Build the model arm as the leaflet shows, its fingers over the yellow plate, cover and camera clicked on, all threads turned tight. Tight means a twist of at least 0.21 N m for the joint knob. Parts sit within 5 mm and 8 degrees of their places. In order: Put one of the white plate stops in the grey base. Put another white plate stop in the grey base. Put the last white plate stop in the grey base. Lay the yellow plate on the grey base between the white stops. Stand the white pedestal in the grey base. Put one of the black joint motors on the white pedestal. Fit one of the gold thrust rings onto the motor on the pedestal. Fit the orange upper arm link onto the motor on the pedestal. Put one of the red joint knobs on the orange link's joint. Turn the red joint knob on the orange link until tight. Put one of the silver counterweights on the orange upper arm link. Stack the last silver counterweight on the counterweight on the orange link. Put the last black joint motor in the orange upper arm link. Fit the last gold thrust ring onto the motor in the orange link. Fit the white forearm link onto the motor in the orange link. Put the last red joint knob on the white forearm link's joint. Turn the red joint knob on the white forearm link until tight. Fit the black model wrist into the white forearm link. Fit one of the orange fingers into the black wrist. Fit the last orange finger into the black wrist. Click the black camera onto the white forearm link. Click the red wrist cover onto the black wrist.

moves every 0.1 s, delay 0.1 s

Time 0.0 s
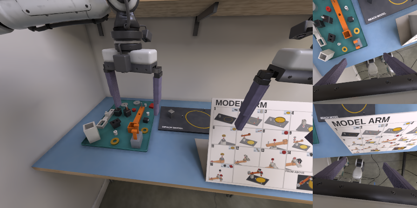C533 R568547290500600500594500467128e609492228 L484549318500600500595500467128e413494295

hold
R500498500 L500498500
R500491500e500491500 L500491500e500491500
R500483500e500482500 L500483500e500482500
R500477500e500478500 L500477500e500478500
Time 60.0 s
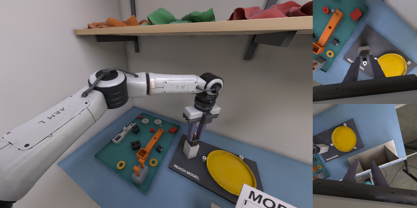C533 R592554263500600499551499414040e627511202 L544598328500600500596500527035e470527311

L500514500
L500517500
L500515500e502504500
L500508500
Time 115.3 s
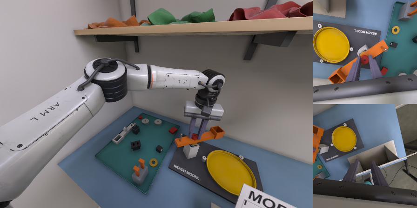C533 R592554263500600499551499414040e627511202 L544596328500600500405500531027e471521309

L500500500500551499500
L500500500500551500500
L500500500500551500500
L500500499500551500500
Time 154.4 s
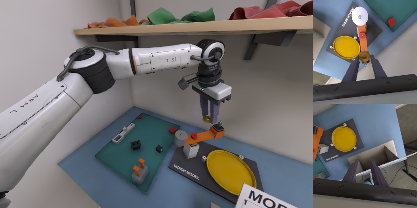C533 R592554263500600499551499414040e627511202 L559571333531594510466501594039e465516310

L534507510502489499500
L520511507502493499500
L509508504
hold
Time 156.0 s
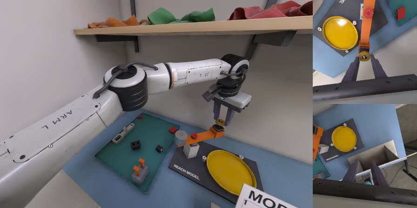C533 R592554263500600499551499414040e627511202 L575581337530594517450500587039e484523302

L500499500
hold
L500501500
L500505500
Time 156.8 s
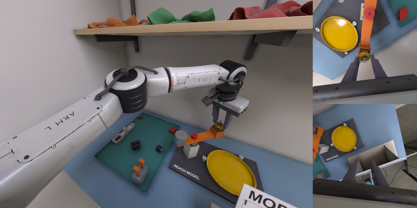C533 R592554263500600499551499414040e627511202 L575585337530594517449500586039e484525303

hold
hold
L499501500500500500510
L500501500500500500509
hold
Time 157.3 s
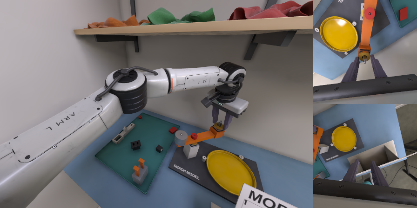C533 R592554263500600500551499414040e627511202 L575586338530594517449500586040e484525303

hold
L500494500
L500483500
L495476501500502500500
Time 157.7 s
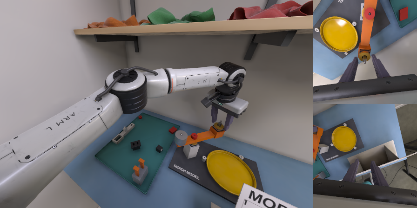C533 R592554263500600499551499414040e627511202 L575585338530594517449500586048e484525303

L488476503500505500500
L476482506500507499482
L464492509500508499500
L456499511500510499500
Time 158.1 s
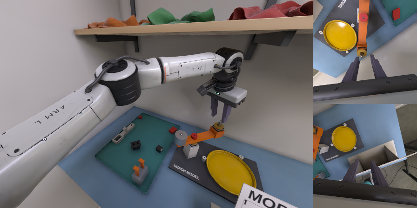C533 R592554263500600500551500414040e627511202 L570576339531594516455500589030e477520306

L453504511500511499500
L451508511500511500500
L450510511500511500500
L450510511499511500500
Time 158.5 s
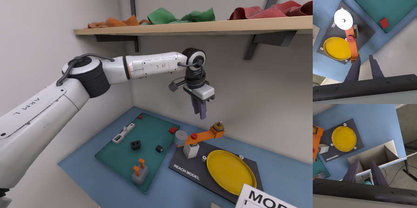C533 R592554263500600500551500414040e627511202 L549576344535593512469499595030e454521314

L451509511499511499500
L451508511500511499500e457509500
L451509511500511500500e460508497
L451508512499511500500e463510495
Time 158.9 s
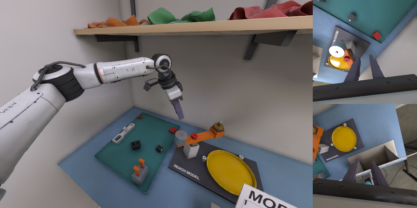C533 R592553263500600499551500414040e627511202 L524581350538592505488499599030e428527315

L451509511499511500500
L451509511500511499500
L451508511500511499500
L450508511499510500500
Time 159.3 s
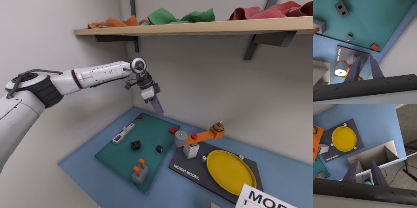C533 R592554263500600500551500414040e627511202 L505584354540592499503500600030e416531313

L450509511499510500500
L451509511500511499500
L451508511500511499500
L451509511500511500500
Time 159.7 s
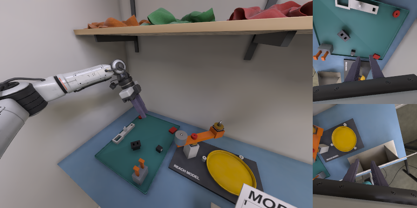C533 R592554263500600500551500414040e627511202 L480589360541591491521500598030e404536308

L452511511500511500500
L456516510499510500500
L464521508500510500500e501505501
L472528506500509500500e503507502
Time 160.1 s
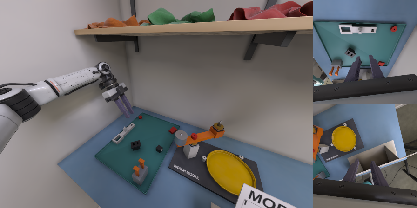C533 R592554263500600500551500414040e627511202 L460595365540590484537500593030e402539307

L480534504500509500500e506511503
L488534502500508500500
L494528501500505500500
L497519500500502500500
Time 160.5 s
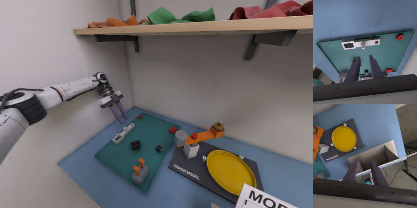C533 R592553263500600499551499414040e627511202 L452608366538590479548500588030e405544309

hold
L500501501
hold
hold
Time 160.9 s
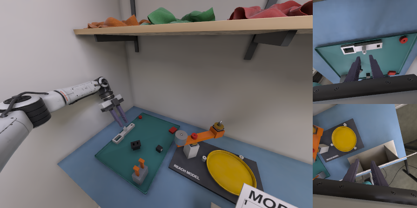C533 R592553263500600500551499414040e627511202 L451612367538590478549500587030e406545309

L500507500
L500515500
L500520500
L500520501
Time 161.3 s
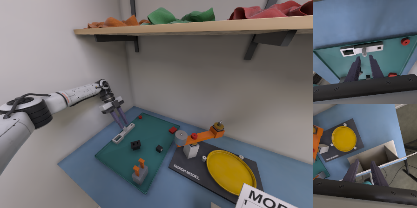C533 R592553263500600499551499414040e627511202 L451616366538590478549500587030e406546309

L500519500
L500515500
L500508500
hold
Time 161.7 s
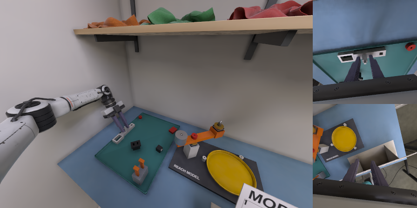C533 R592553263500600499551499414040e627511202 L451624367538590478549500587030e407550309

L500500500
L500500500501500500470
hold
hold
hold
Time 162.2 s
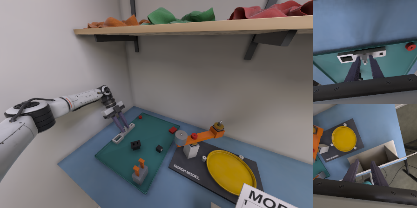C533 R592553263500600499551499414040e627511202 L451624367538590479549500587030e407550309

hold
hold
L500500500500500500500
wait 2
L500489500
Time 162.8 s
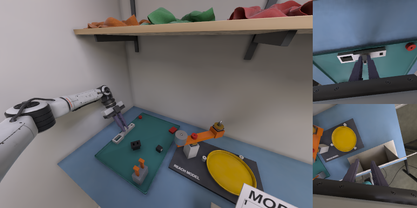C533 R592553263500600499551499414040e627511202 L451624367538590479549500587016e407550309

L502478500
L510472500500498500500
L520472499500496500500
L534475499500494500500
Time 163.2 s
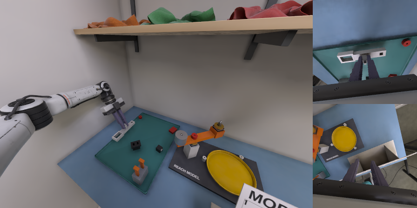C533 R592553263500600499551499414040e627511202 L455615366538590480547500588016e406546309

L545479498500493500500
L550482497499492499500
L550483497499492499500e515491507
L550484497500492499500
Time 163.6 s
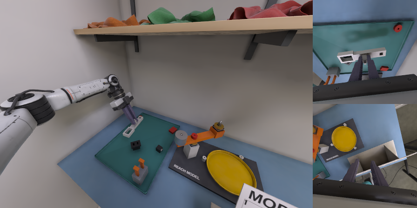C533 R592553263500600499551499414040e627511202 L472607366540590483538500592016e409544311

L551485497501492500500
L551485497500493500500
L550484498500493499500
L549483498500492499500
